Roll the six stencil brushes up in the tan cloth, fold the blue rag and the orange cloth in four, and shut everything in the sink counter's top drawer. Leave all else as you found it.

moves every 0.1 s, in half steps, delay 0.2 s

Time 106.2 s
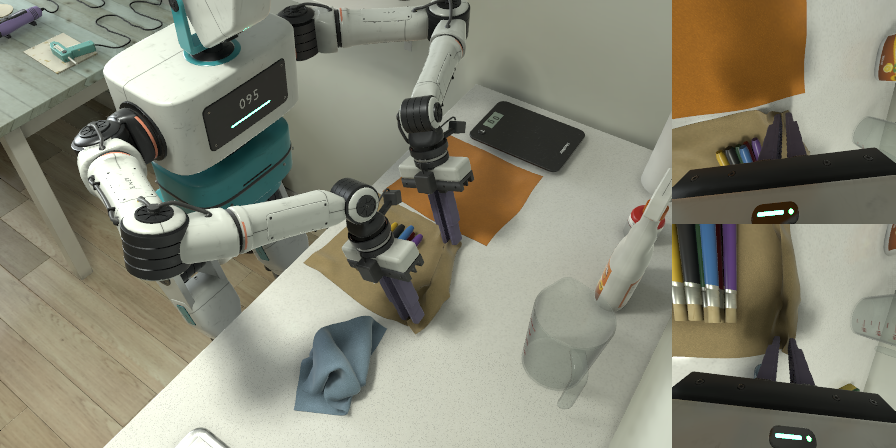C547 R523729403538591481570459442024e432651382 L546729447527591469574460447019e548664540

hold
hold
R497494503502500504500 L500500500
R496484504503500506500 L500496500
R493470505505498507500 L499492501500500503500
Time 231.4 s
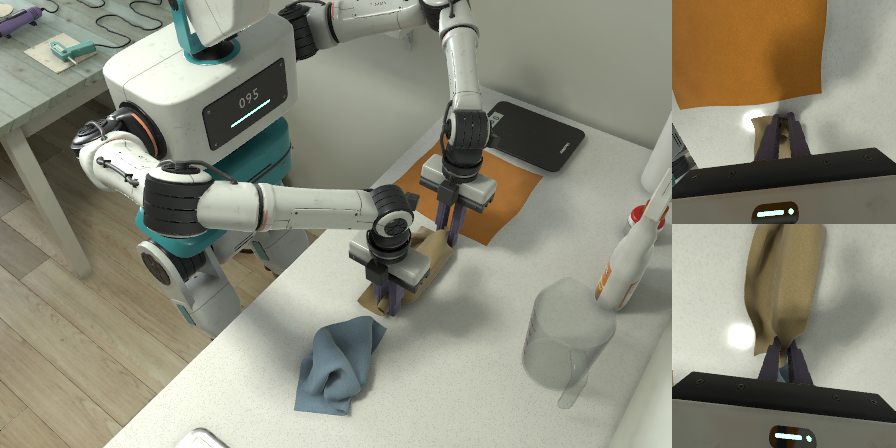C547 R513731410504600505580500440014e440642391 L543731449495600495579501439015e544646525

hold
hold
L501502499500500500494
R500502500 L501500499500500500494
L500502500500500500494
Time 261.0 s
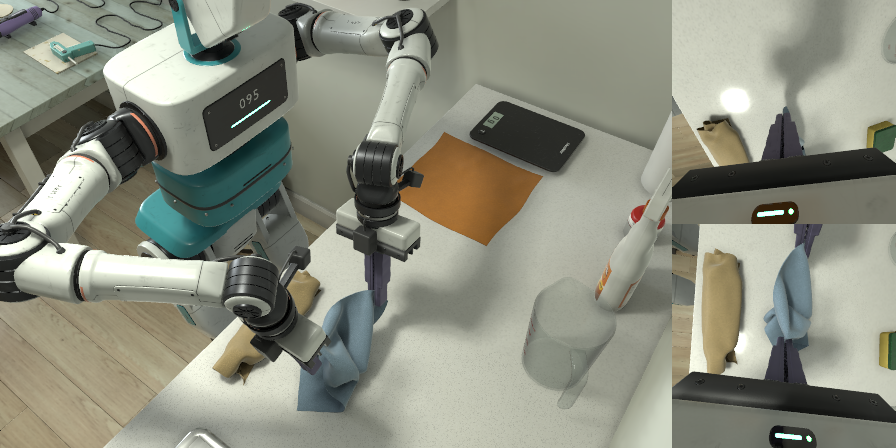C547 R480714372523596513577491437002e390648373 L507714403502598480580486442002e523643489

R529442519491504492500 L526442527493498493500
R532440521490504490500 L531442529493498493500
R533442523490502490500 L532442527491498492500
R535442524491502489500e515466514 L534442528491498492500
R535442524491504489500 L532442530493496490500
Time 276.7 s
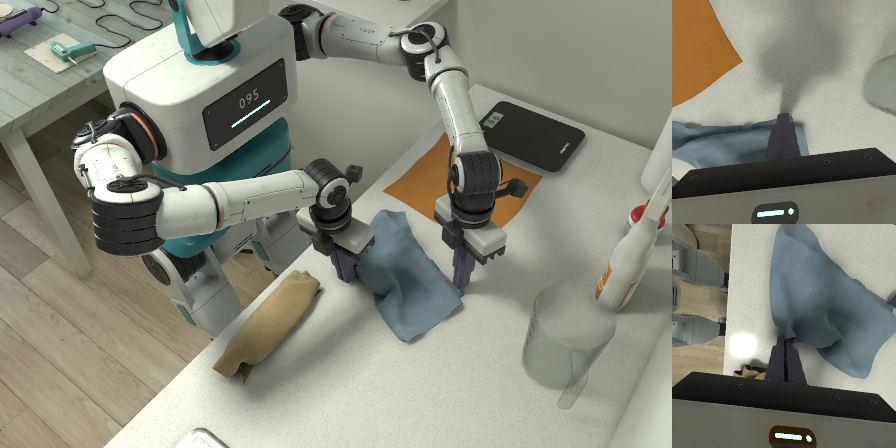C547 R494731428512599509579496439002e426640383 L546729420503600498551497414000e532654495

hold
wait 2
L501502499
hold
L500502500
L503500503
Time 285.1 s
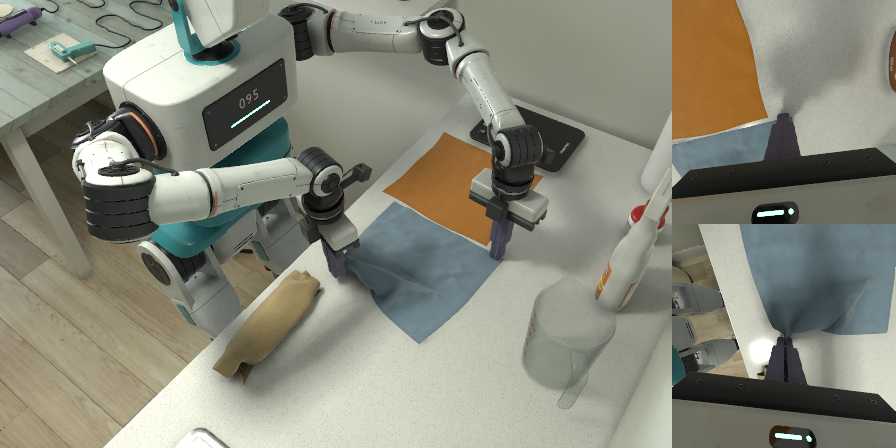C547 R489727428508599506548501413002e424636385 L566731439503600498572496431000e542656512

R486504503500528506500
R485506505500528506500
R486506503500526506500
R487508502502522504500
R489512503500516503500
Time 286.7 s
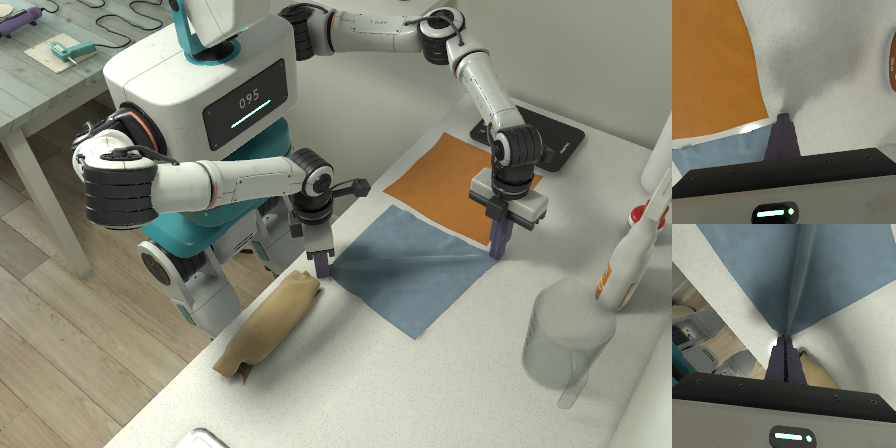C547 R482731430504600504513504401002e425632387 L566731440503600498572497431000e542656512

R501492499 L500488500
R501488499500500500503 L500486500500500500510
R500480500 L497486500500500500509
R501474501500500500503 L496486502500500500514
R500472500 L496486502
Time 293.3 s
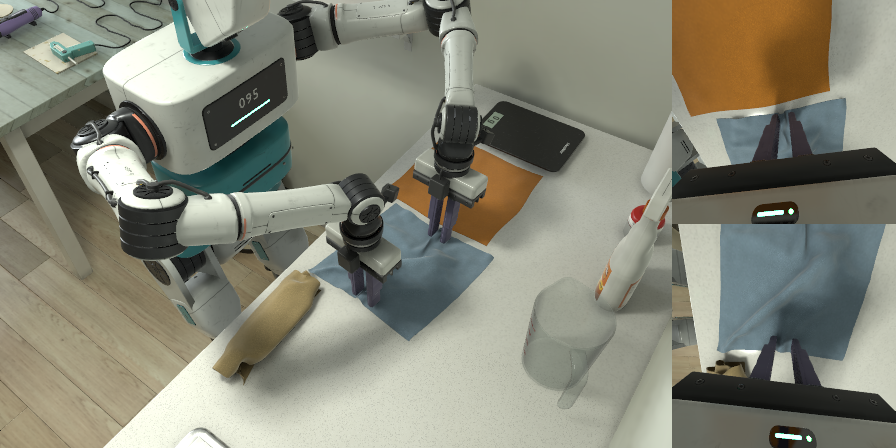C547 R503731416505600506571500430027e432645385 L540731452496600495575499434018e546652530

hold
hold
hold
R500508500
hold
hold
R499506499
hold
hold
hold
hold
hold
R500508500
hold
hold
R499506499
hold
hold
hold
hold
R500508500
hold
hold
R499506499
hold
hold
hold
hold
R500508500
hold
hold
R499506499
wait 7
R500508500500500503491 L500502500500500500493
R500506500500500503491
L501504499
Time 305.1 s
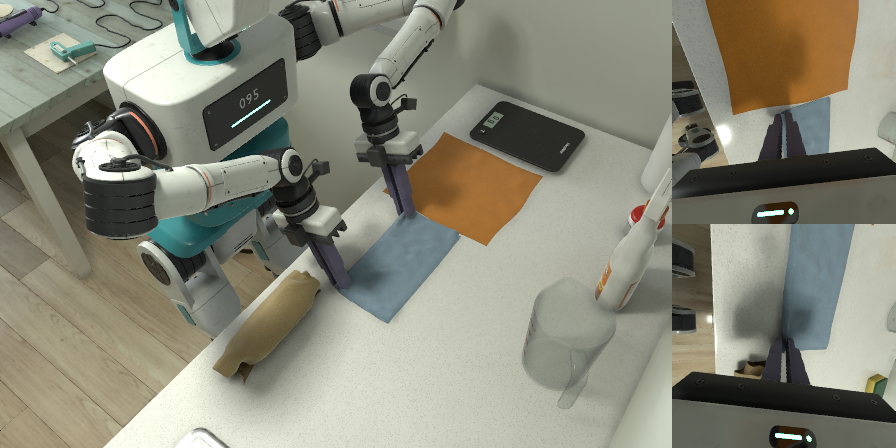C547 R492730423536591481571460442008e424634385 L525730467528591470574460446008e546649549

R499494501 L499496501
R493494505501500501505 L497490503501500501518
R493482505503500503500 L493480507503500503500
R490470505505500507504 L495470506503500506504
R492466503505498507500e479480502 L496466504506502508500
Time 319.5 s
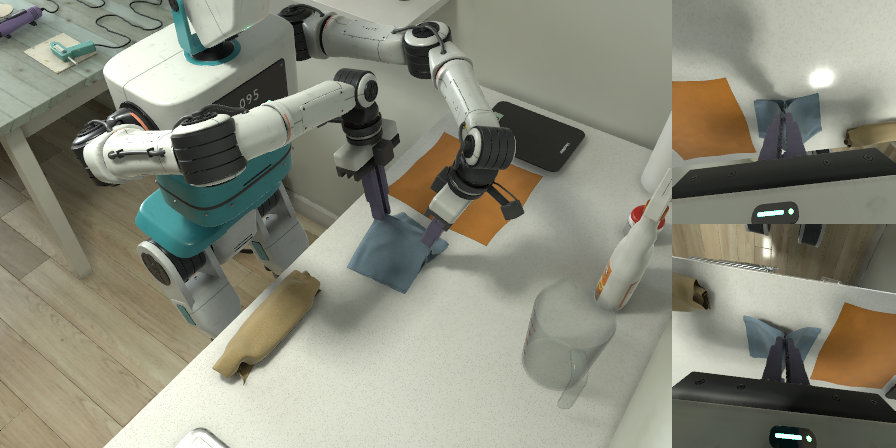C547 R511713452519597486561500579007e449633407 L532713436477596518439500421008e534653497

R504466520 L505464518501500501500
R504464520 L505464518
R505464518 L505466518e499472518
R506466520 L506466520e499466518
R506468520 L508468521e501474517
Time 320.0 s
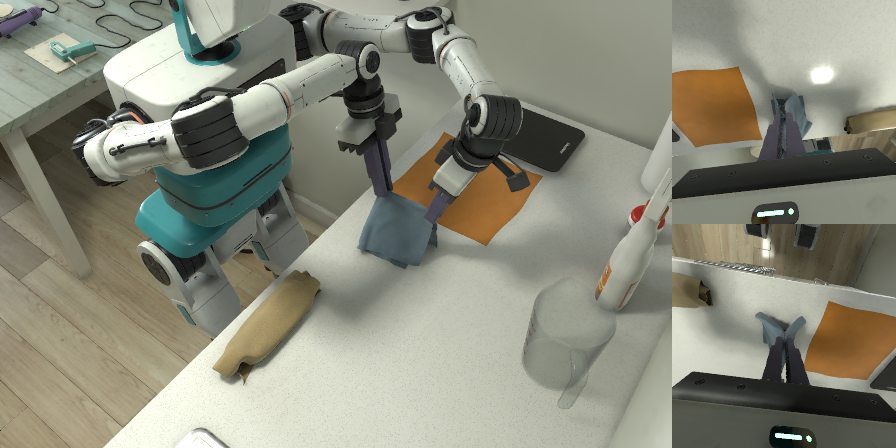C547 R512703457519597486560500580007e450629411 L533703441476595518439500421008e535649502

R506474517 L506476517e501484514
R505482513 L506482511
R503492506 L503490506
R500498503
hold
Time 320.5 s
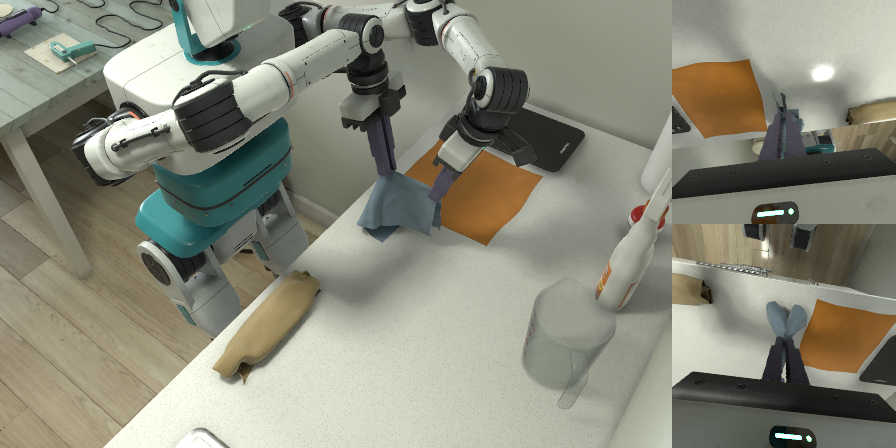C547 R514695462519597486560500580007e451626416 L535695446476595518439500421008e535642506

R500500500
hold
hold
hold
hold
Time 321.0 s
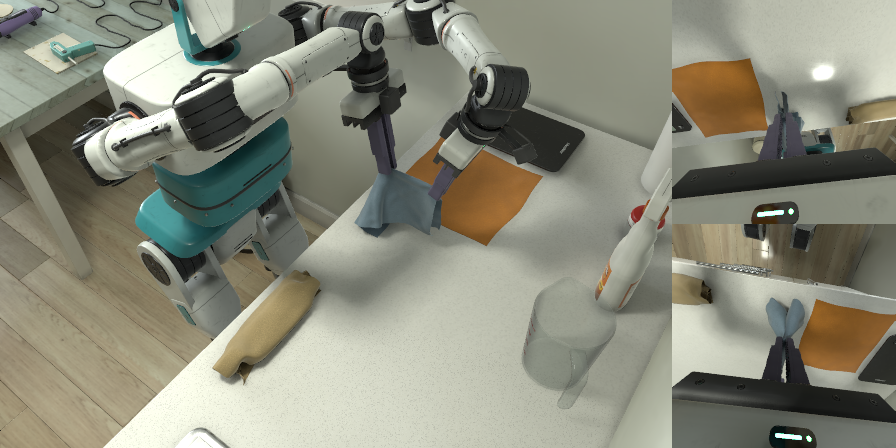C547 R514695462519597486560500580007e451626416 L535695446476595518439500421008e535642506

hold
hold
hold
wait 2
Le504512501
Le507520498
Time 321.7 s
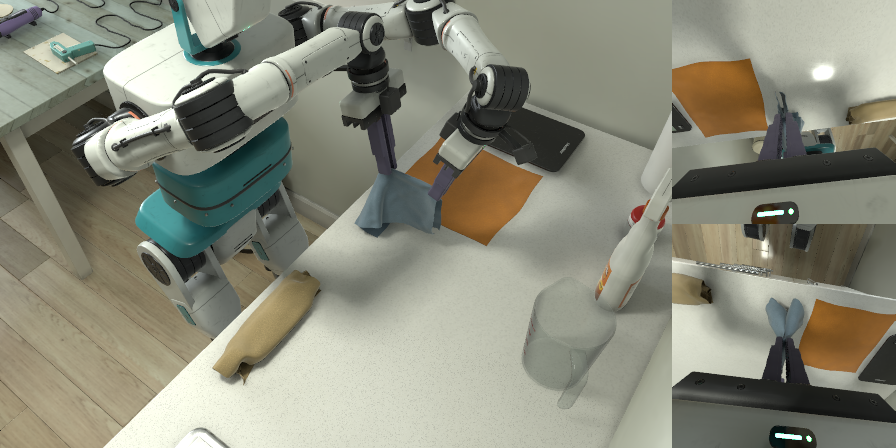C547 R514695462519597486560500580007e451626416 L535695446476595518439500421008e535642506

hold
R502504504506500497500 L502504504504500496500
R503506508511500491500 L503506508511500491500
R502510510517500488500e482504467 L502510510518500487500
R500514511521500484500 L502512510521500484500e479490472
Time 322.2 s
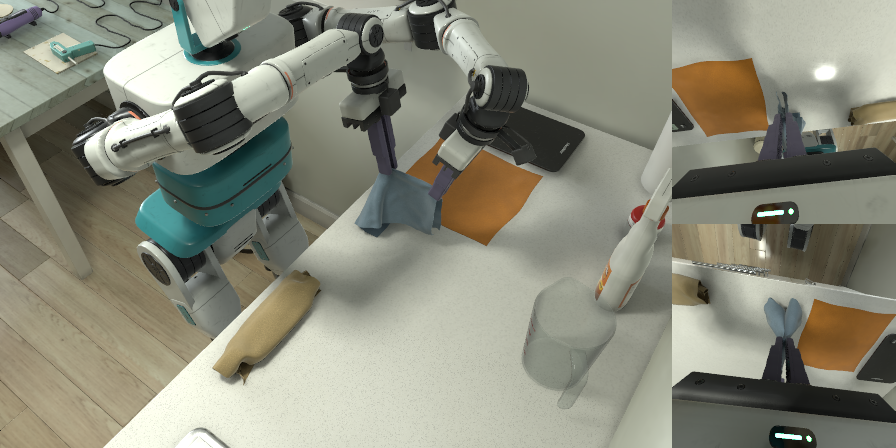C547 R515695463521597488560497580007e450626415 L535695447479595521439503421008e536645506

R497518506521502484500 L497516506519500485500e476490470
R492520500518500487500 L494520500518500487500e476496467
R487524493515500490500 L490524493517500488500e473502464
R484526488514500491500 L484526488512502490500e475506466
R481526485511500494500 L482528484508502491500
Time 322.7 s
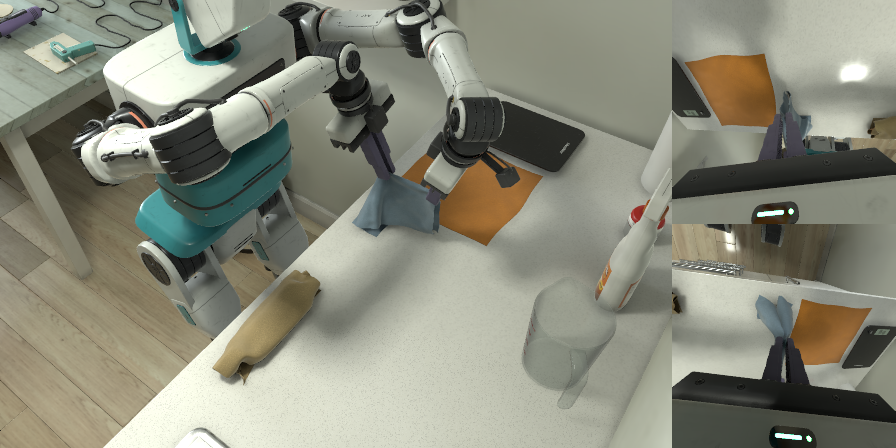C547 R514700464534594505559475577007e444629404 L534700448491592538441526423008e530643498

R480526484507500495500 L482528484505500494500
R481528482504500498500 L482528484
R482528481 L482528481501500499500
R482528481 L481528479
R479528481 L481528479
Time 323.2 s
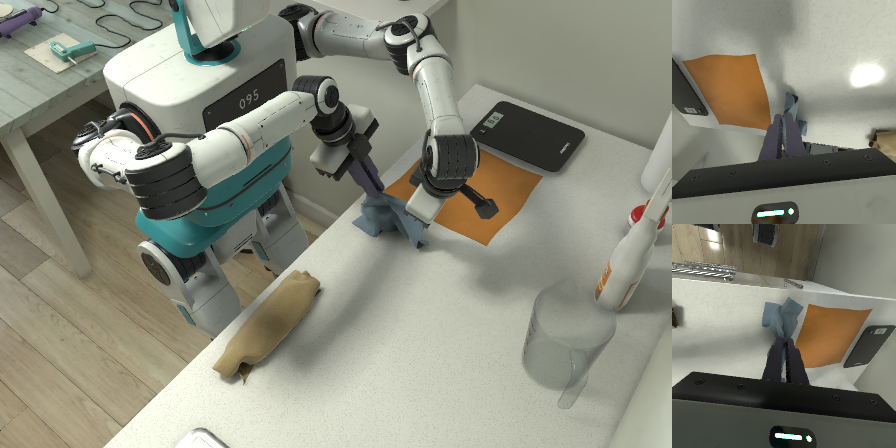C547 R509707459539591512557466575007e437634393 L529707444496590544442534426008e525646490

R479528481 L481528479
R481528479 L481528479
R481528479499500501500 L481526479499500501500
R481526479 L481526479
R479526478497500503500 L482526478496500502500
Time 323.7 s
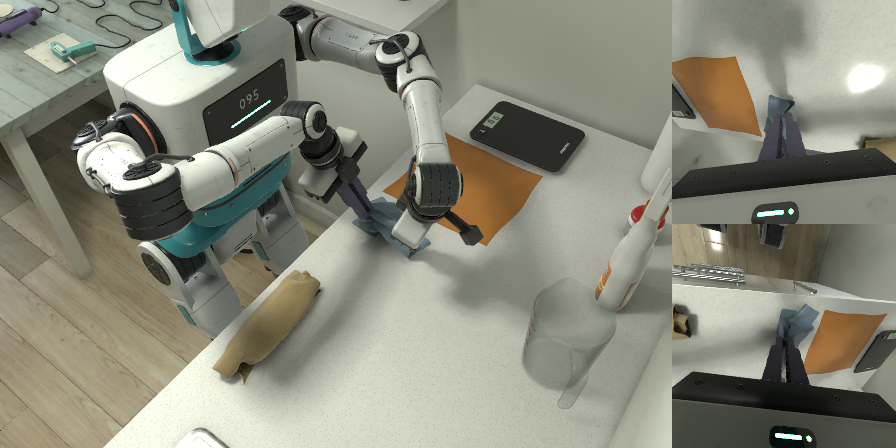C547 R503715454538592512557466575007e433638388 L524715438496590544442534426008e521651484

R481526477e486500492 L481528477496500502500
R481526477496500502500e485504489 L481526477496500502500
R479526478494500503500e488508489 L478526477496500502500
R478526477e487508491 L478526477497500503500
R479524475497500503500 L479524475496500504500
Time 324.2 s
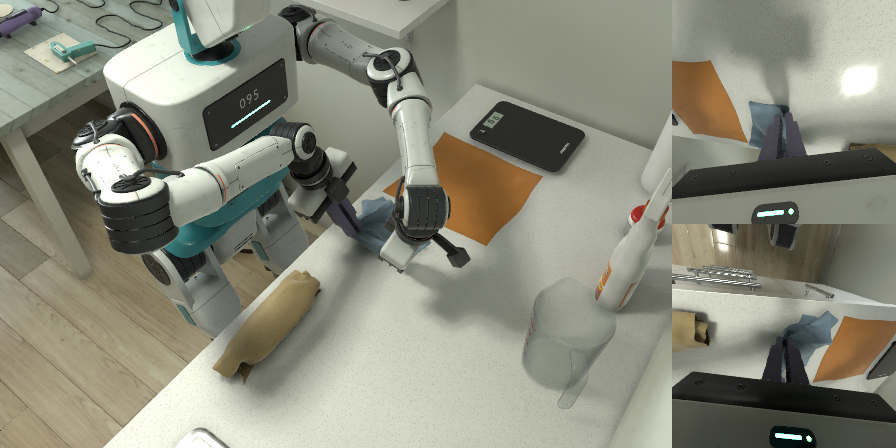C547 R498723448537592509558469576007e428641384 L518723432495591541442531425008e517656479

R478522474496500504500 L479522475494500503500
R478520477 L479520475496500502500
R482514481496500502500 L481516479496500502500
R487510485 L487510485
R494506492499500501500 L494504492
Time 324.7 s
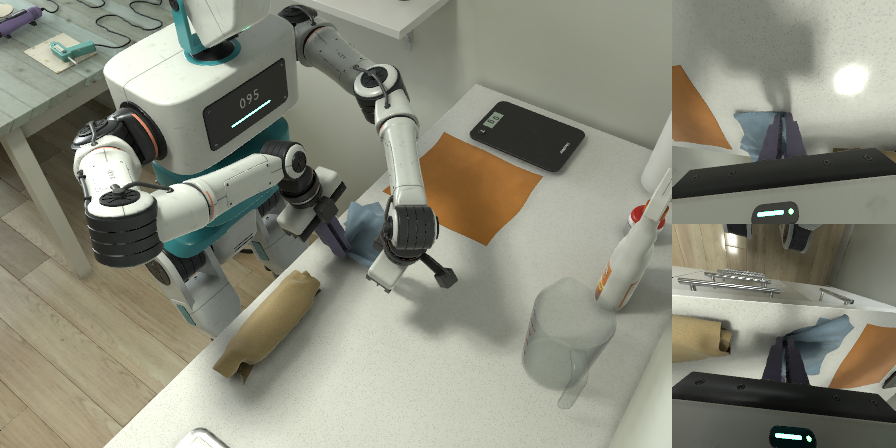C547 R492729441534594506559473576007e424643381 L512729425492592538441527424008e511661474

hold
hold
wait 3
R500498500500500500508
hold
R499498499
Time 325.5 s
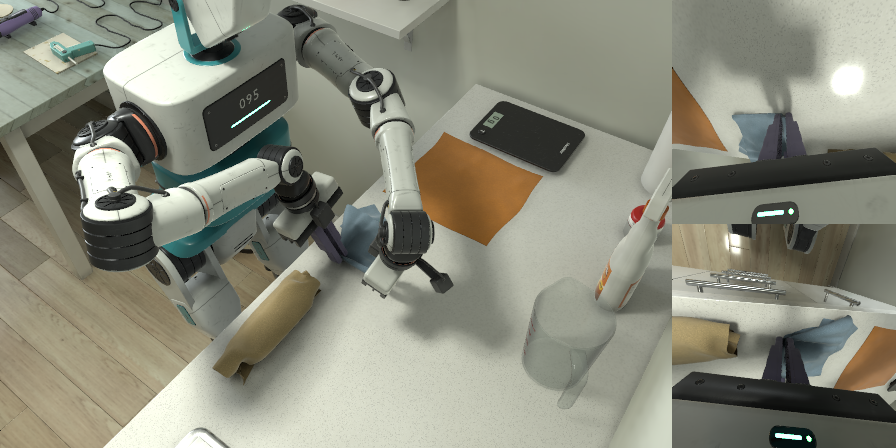C547 R491730439534594505559474577007e423644380 L511730424492592537441526424008e509662473

L500500500501500501500
R500500500
hold
hold
hold
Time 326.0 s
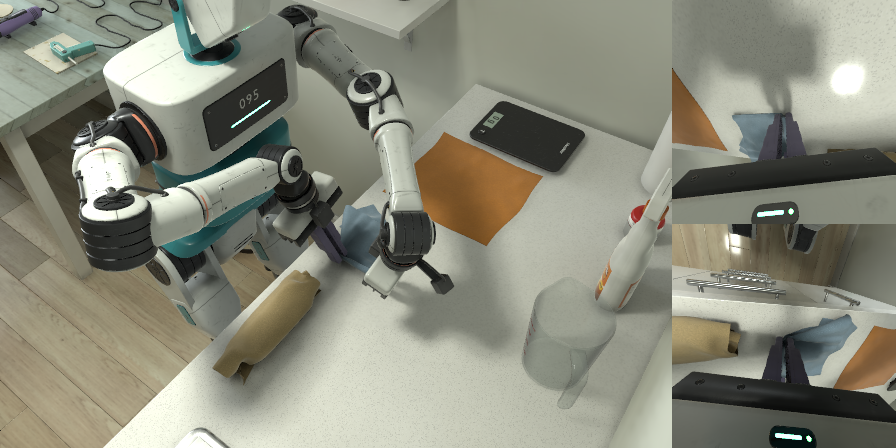C547 R490730439534594505559474577014e422643380 L511730424491592538441526424008e508663473

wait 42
R500498500500500500509
R499496499
R496486496500500500512
R491472492499500501500
R487462488500500503506
R484460485500498503500 L501498501
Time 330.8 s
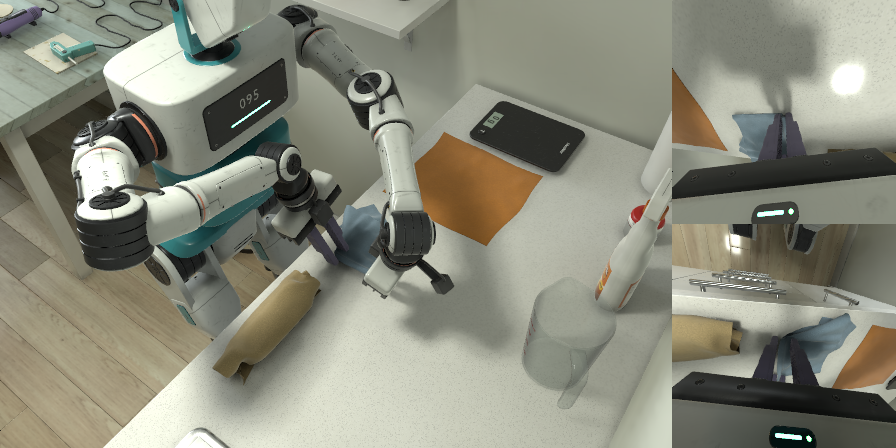C547 R490727439534594505559475577027e421643380 L511730424491592538441526424008e508663473

R479462478499498504504 L504494501497500500500
R473470470496500507500 L507486504492500500500
R470476461496500510503 L510478507489502500500
R466482457496498510500e459494494 L512472508489502500500
R463484455495500509503e454494493 L510470510489502500500
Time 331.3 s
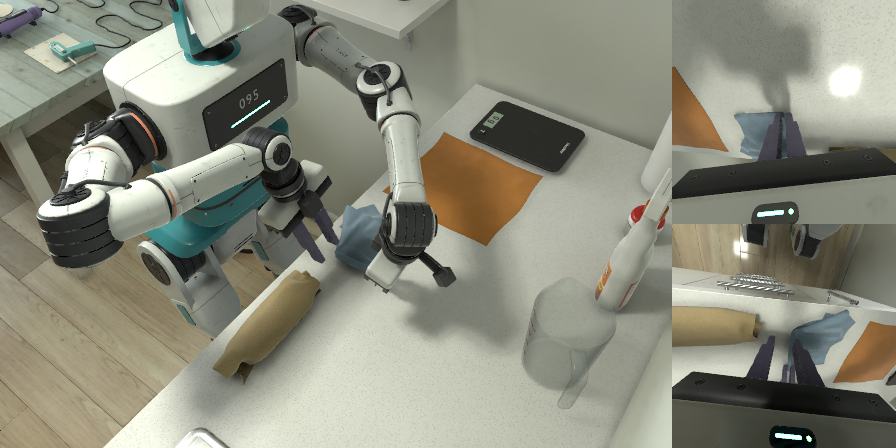C547 R484717432529596504559479578036e412639378 L512728424492594534441523423008e512661475

R464484456495500509500e459498494 L510470510489502500500
R470484461496500507500e463500496 L510462512489500500500
R475490468496500507500 L505452515489500500500
R482494475496500507505 L499442521490500499500
R485496481497500506500 L497434524490500499500
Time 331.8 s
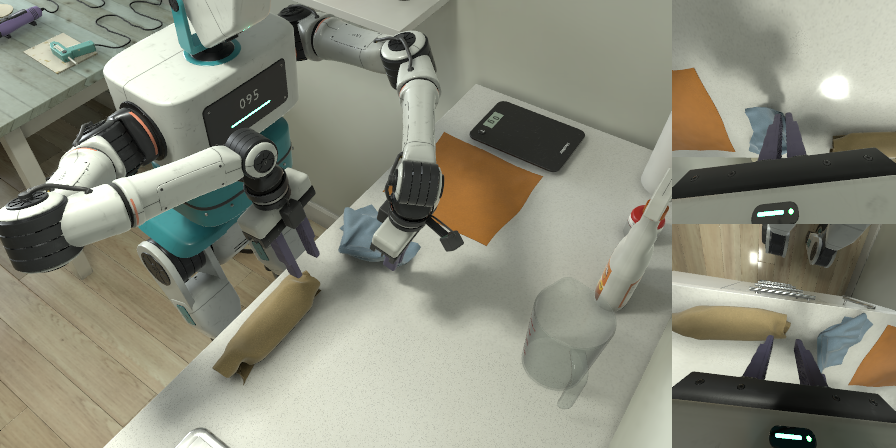C547 R475713421522597501560486579039e400639376 L515718427492597523440514422008e523652485

R487496482497500506500 L497430524492500500500
R487498482497500506500 L495430523492502500500
R487498482499500504505 L495430523491502497500
R488498483499500504500 L495430526491500497500
R488498486497500503500 L492430526493500499500
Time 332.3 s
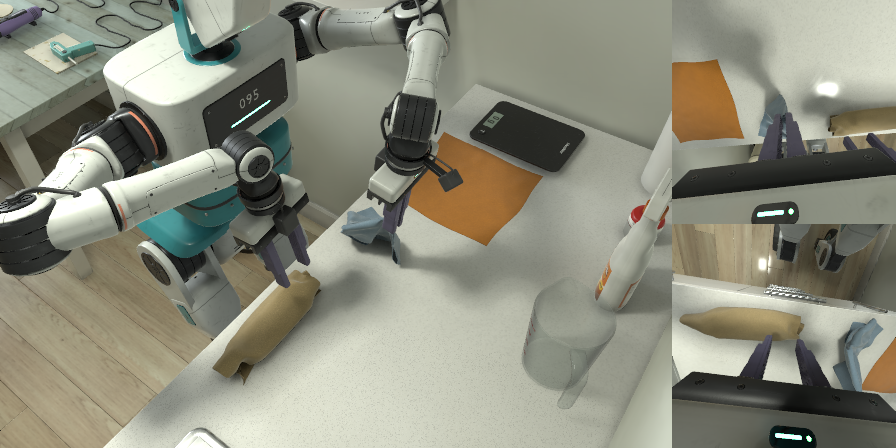C547 R471712415517599498560491579049e396639376 L514699434494599513439507421008e529641497

R493498490497500503500 L492434523493500499500
R495498493 L489436520496500499500
L488436519496500499500e488464519
L488438516496500496500e480452525
L486438517496500496500e478454523
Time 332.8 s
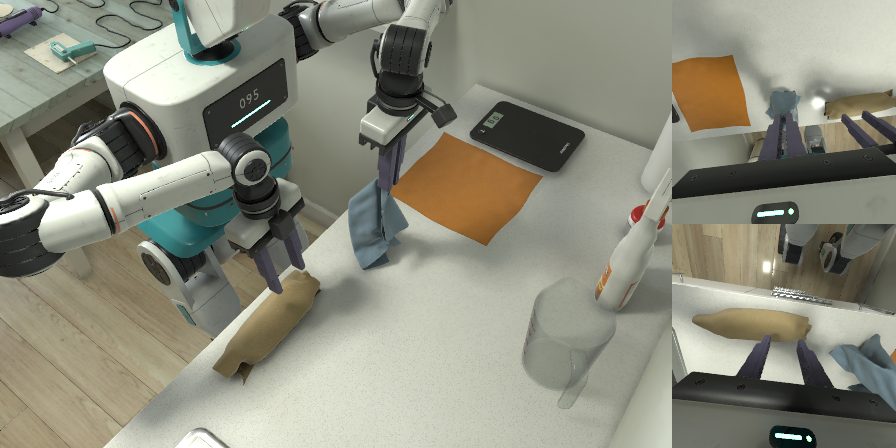C547 R468711412515599497561493579049e394640376 L512681440496600506439502421008e530632507

L486438517496500499500e482464522
L488438519496500499500e478460523
L489446517497500497500e475460521
L491458513499500499500e482474513
L495476506
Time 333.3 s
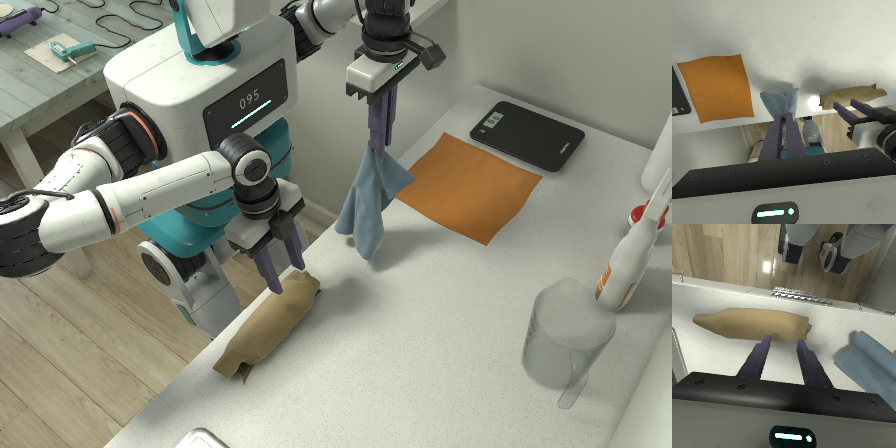C547 R468711412515599497561493579049e394640376 L508663445499600501439500421008e525620513

L499490501500500500500
hold
hold
hold
hold
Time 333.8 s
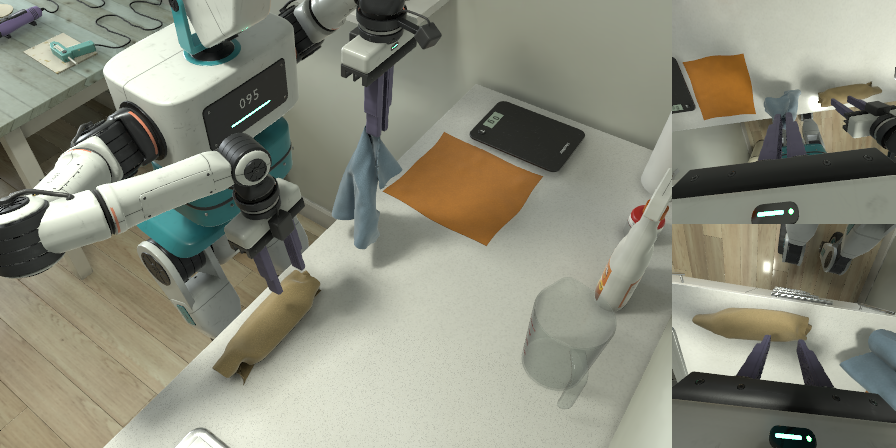C547 R468711412515599497561493579049e394640376 L507659446499600501439500421008e522616515

hold
hold
hold
hold
hold
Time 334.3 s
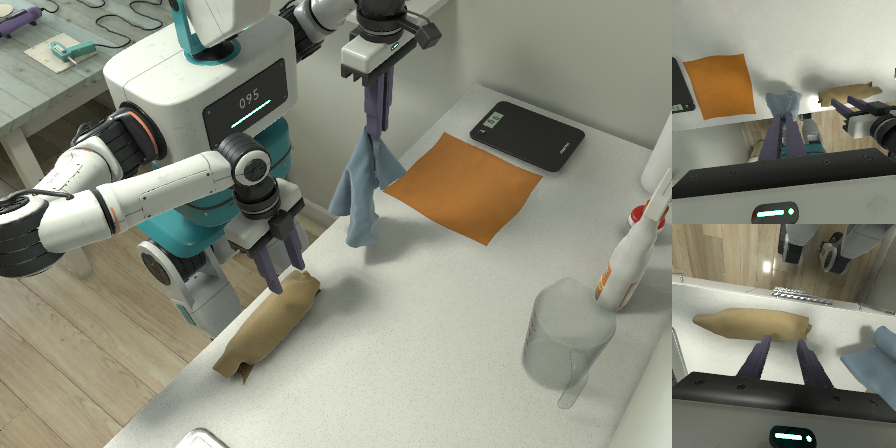C547 R468711412515599497561493579049e394640376 L507659446499600501439500421008e522616515

L500502500
L501512501
L503524500
L506536497
L507544495
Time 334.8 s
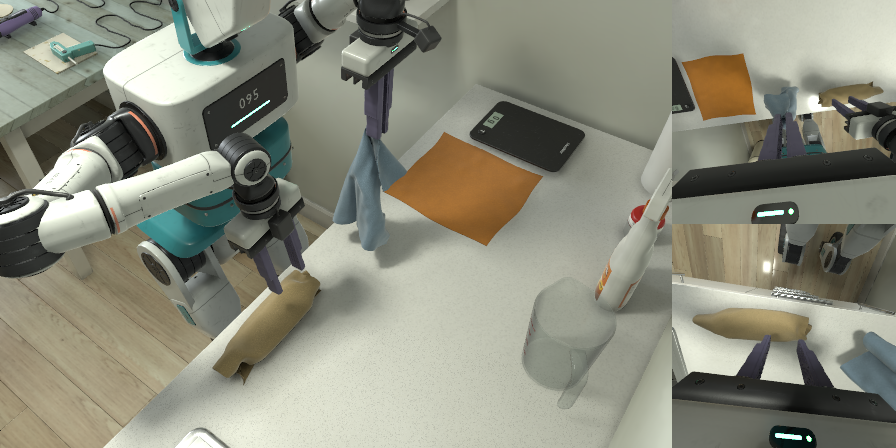C547 R468711412515599497561493579049e394640376 L508661446499600501439500421008e523617515

L510546495
L514546491
L518544487e511514500
L521542484
L522540482
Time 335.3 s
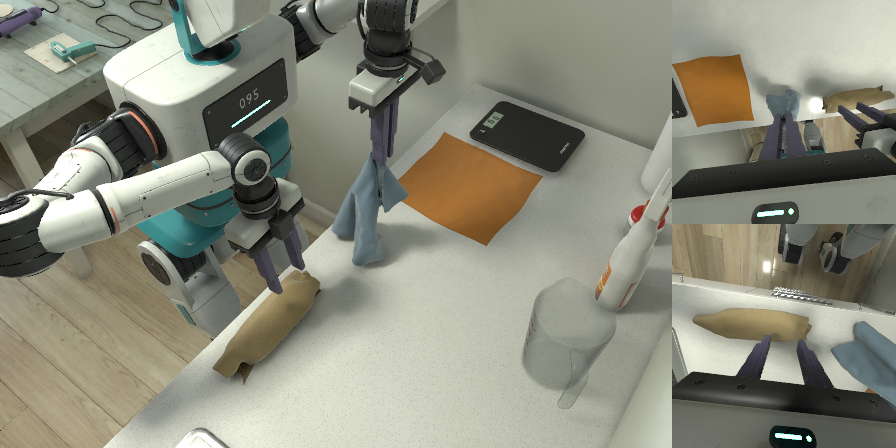C547 R468711412515599497561493579049e394640376 L510673444499600501439500421008e527621515

L523540484
L525540482
L523540481499500499500
L523540481
L523540481
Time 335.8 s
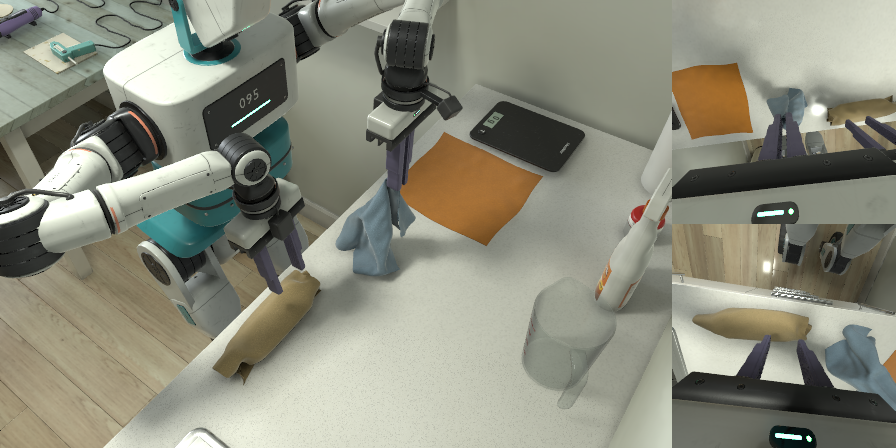C547 R468711412515599497561493579049e394640376 L517684440499600501439500421008e530626513

L525540482499500499500
L525540482497500497500
L523540481
L525540479497500497500
L525538479e501514487
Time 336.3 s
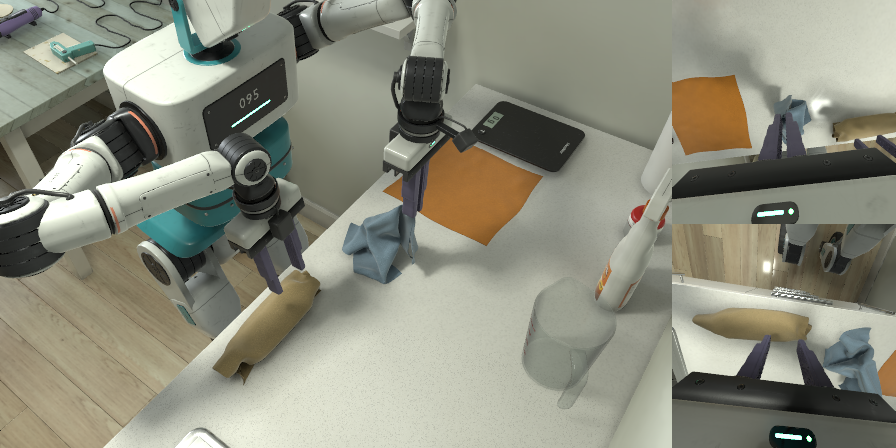C547 R468711412515599497561493579049e394640376 L524696434500600500439500421008e532633509

L523538481
L523538481497500497500
L526540481
L526540481
L525540479497500497500
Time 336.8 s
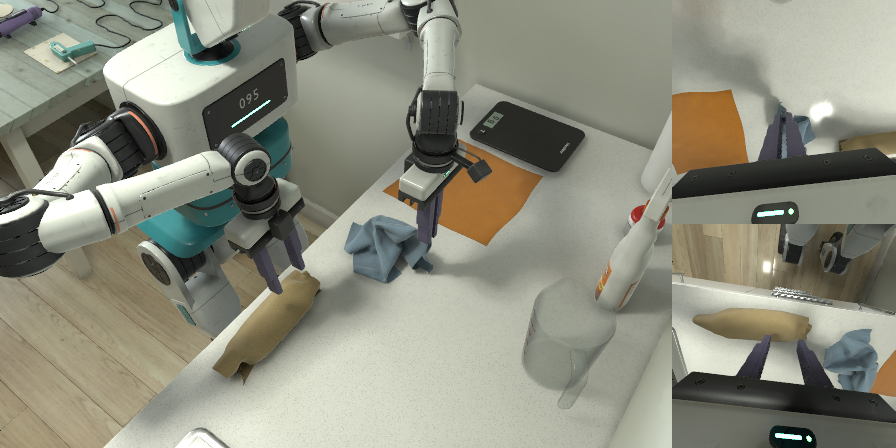C547 R468711412515599497561493579049e394640376 L530707429502600498439500421008e533638506

L526538478
L528536479498500496500
L529536478498500496500
L529534475496500496500
L530534476496500496500
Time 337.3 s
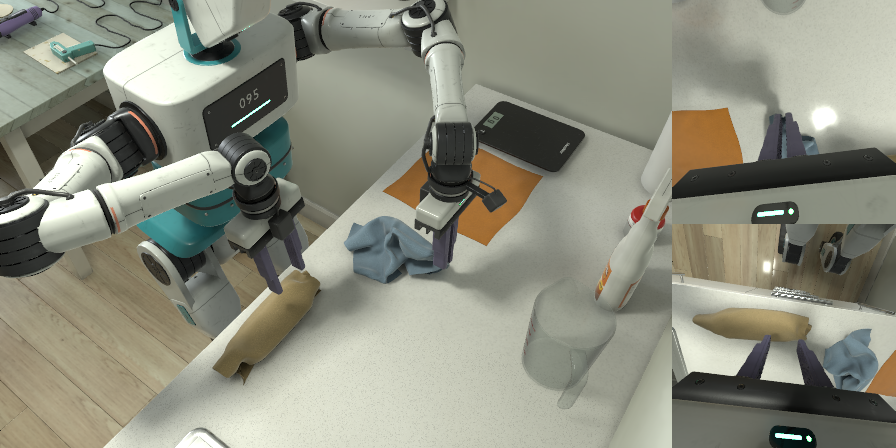C547 R468711412515599497561493579049e394640376 L538717423504600497439500421008e533645501

L529534478
L529534478497500497500
L529532478
L523526481
L515518487500500497500
